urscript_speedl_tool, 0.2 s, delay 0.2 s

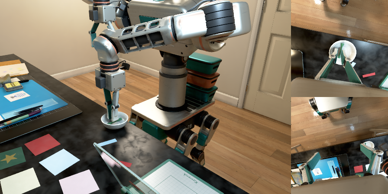R -166 265 993, 0 100 0, 69 0 -72, 144. L -118 452 781, 1 100 0, 69 -1 -73, 14. Camera 1244, 0 43 90, 100 -1 0

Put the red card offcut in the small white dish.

speedl(in_tool([0.000, 0.000, 0.000, 0.00, 0.00, 0.00]), a=5) # right
rq_move(0) # right
speedl(in_tool([-0.075, 0.183, -0.005, 0.01, -0.01, 0.95]), a=5) # left
rq_move(192) # left
